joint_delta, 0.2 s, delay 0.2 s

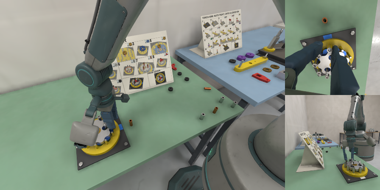R joints -31 40 105 5 36 -19, 488 286 59, -4 4 -100, -71 70 6, 30. Torso joints 230. Camera 175 368 499, 57 -45 -69, -65 -76 -4

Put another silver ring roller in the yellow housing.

R499474500497526505500
